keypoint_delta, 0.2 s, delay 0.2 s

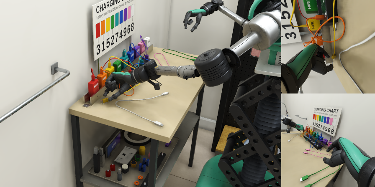R 285 582 1741, -31 78 -54, -90 -42 -10, 12, tips 15 28 124, 15 66 126, 7 43 74, -10 40 66, -21 39 60. L -108 708 1204, -66 62 -42, 54 0 -84, 15, tips 15 -26 124, 15 -68 125, 6 -43 74, -10 -40 66, -21 -39 59. Base. Camera 744, 2 50 87, 100 -4 0

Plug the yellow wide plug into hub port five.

R500500500504502501496498500t500500500i500500500m500500500r500500500l500500500 L500512500504499495499499502t500500500i500501500m500500499r500500500l501500499 B500500500
